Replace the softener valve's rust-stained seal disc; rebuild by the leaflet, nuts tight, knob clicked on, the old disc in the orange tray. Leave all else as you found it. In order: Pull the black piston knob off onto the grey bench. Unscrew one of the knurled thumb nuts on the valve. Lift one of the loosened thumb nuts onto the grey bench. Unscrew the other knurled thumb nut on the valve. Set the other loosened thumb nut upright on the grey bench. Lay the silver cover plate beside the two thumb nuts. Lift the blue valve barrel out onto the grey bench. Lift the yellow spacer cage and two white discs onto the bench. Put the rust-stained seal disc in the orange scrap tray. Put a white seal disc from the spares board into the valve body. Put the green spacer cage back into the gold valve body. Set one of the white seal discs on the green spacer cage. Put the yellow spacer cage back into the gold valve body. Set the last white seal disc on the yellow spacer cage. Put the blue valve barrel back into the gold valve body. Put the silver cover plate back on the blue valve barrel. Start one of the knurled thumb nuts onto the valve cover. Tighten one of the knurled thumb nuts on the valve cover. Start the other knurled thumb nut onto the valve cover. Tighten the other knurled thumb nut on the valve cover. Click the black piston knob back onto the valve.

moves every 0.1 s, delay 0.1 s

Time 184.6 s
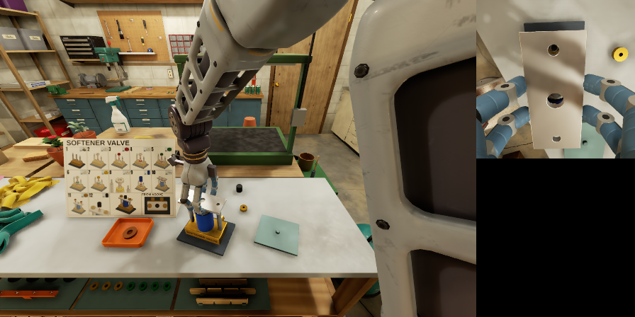C533 R473597343500600500532500595053t518465646i518534646m482534646r482465646e520482281

R500508500
R500510500
R500510500
R500510500
R500510500
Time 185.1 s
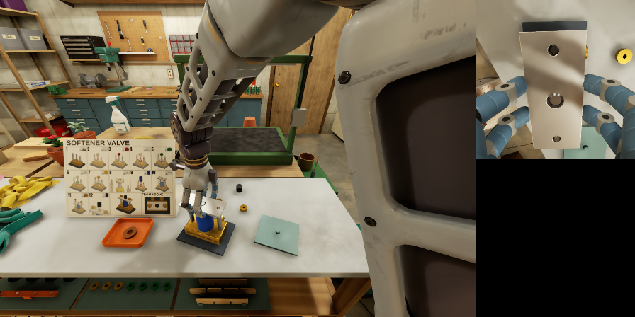C533 R473602343500600500532500595053t518465646i518534646m482534646r482465646e518483283

R500507500
hold
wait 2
R500500500t500506499i500490498m500490498r500510498
R500501500t500499500i500499500m500499500r500501500
Ri500501500m500501500r500499500
